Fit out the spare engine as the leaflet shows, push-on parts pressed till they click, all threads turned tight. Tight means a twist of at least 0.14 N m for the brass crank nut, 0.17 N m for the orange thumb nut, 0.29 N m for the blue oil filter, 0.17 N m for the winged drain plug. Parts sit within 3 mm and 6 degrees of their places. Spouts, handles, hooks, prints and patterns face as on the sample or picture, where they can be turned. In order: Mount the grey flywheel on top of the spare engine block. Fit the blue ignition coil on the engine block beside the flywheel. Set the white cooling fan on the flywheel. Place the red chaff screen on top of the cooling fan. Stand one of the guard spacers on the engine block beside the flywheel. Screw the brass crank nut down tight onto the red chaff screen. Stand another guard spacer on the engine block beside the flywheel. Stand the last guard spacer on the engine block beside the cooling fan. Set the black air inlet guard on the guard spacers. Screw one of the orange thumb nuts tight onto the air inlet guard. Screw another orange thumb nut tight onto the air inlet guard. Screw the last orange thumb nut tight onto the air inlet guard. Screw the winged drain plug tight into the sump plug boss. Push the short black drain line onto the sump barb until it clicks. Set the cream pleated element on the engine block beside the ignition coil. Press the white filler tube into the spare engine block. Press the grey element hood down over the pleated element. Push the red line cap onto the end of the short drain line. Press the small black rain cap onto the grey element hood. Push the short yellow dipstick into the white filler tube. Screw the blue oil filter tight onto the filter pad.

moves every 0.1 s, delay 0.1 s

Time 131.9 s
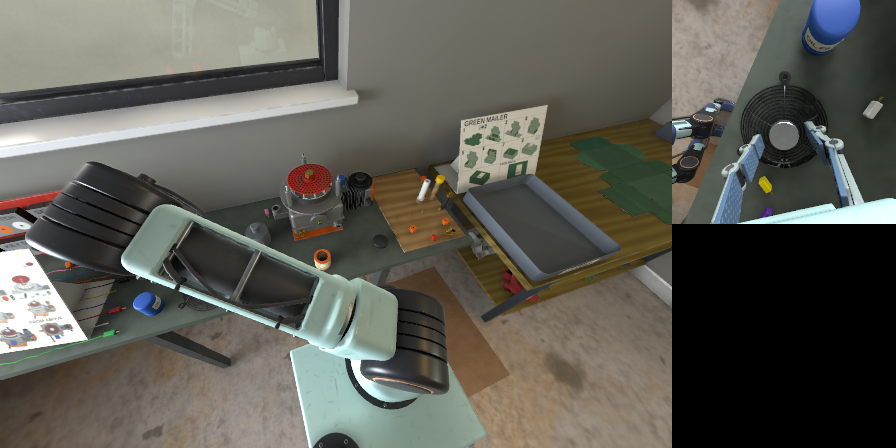C552 R395674328500600499414501552072e443544286

R500500500500500500460
R500500500500500500460
R500500500500500500460
R500500500500500500490
R500500500500500500490
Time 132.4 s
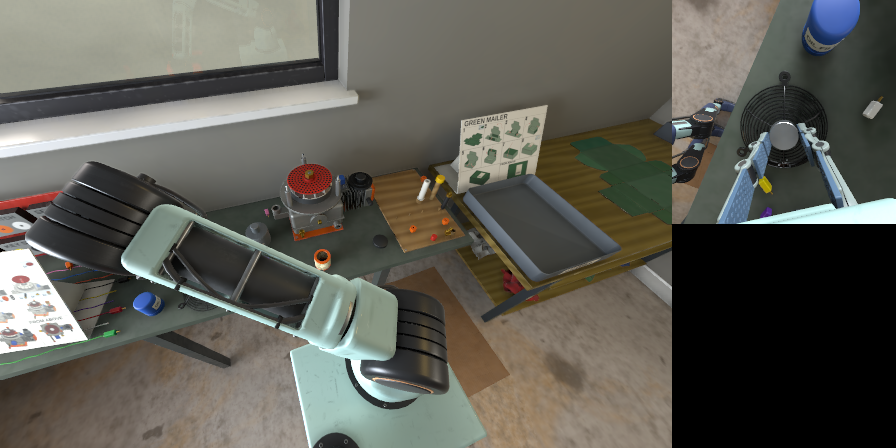C552 R395674328500600500414501552047e443544286

R500500500500500500490
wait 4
R500494500
R500486500
R499472500
R500458500
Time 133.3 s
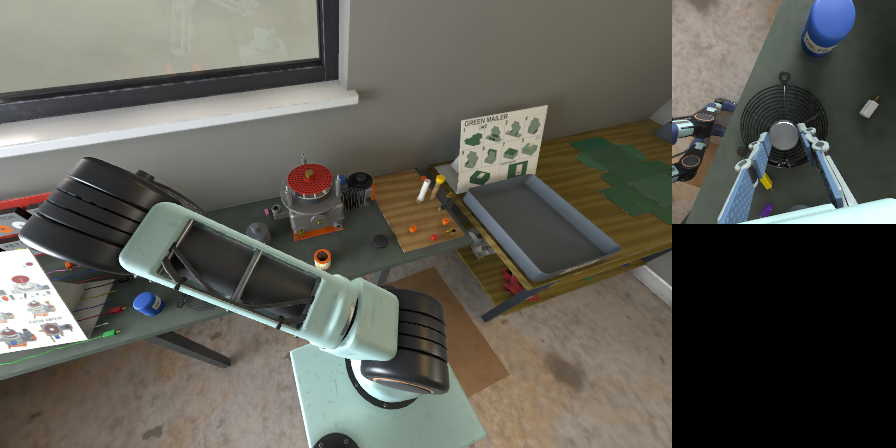C552 R395669327501600499414501552047e445541285

R500448501
R500446500
R500446500
R499444500
R500444500500499500500
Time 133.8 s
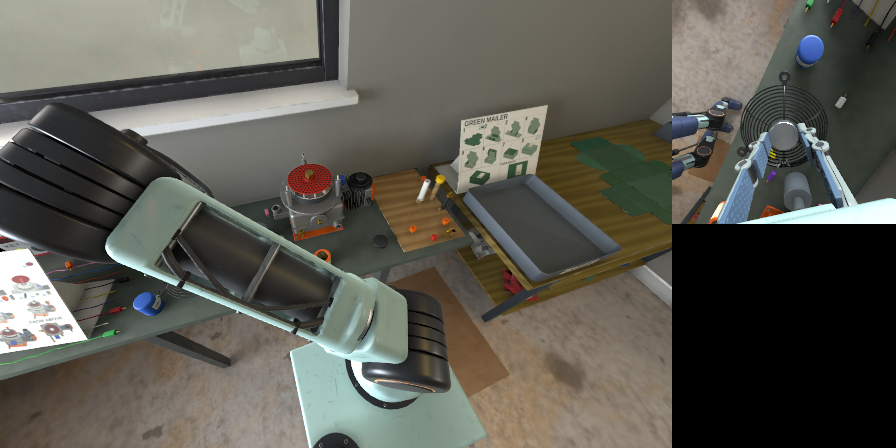C552 R395643327500600500414501552047e452529281

R500444501
R502446501
R505447504
R516454514
R527465524500499500500
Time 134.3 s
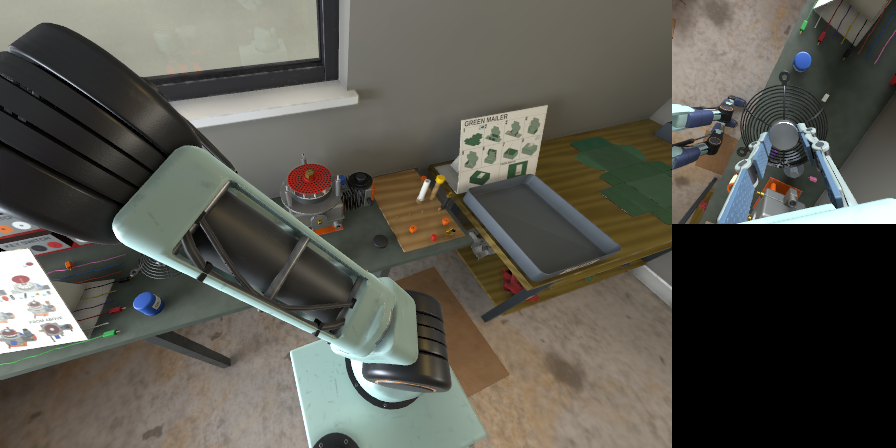C552 R397614329500600500414500551047e462518279

R536480531e518487508
R540491534e516490509
R541496535500500500500e515492512
R541496535500499500500e514493513
R542496535
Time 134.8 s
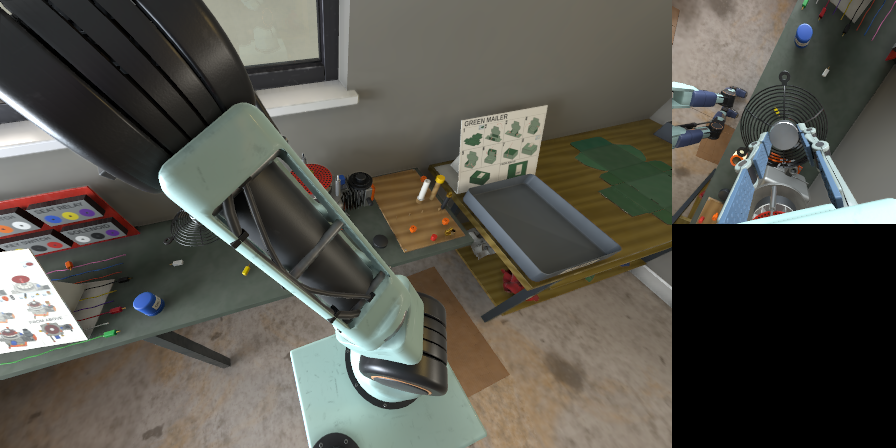C552 R417607346500600499413500550047e472511284

R541496535
R542497536
R541497535500499500500
R542496535
R541495535
